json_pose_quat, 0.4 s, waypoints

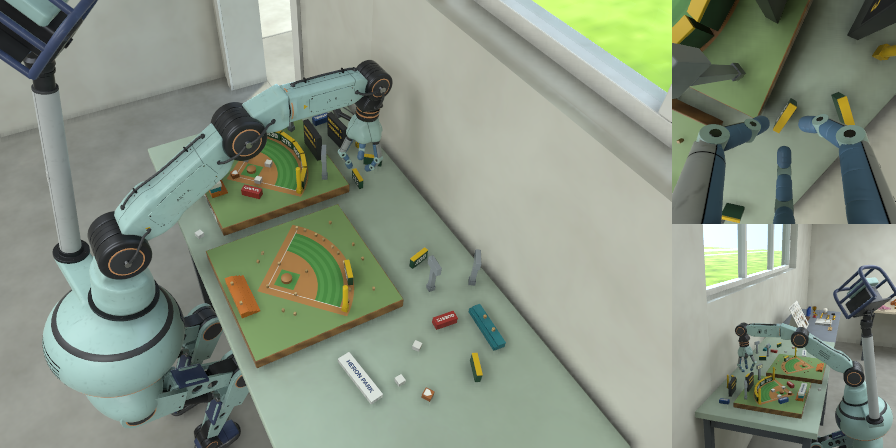R 602 -87 74, -11 3 -99, 96 -27 -11, 39, tips 0 -28 147, 24 14 146, -23 14 146. Base. Camera -184 -1012 1154, 41 54 -74, 79 -61 -1
{"arm": {"position": [0.602, -0.087, 0.074], "rotation": [0.045, -0.795, -0.603, 0.036], "gripper": 0.039, "thumb": [0.000, -0.028, 0.147], "index": [0.024, 0.014, 0.146], "middle": [-0.023, 0.014, 0.146]}, "base": [0.000, 0.000, 0.000]}

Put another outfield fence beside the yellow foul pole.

{"arm": {"position": [0.603, -0.088, 0.031], "rotation": [0.046, -0.796, -0.603, 0.035], "thumb": [0.000, -0.026, 0.147], "index": [0.022, 0.013, 0.146], "middle": [-0.022, 0.013, 0.147]}}
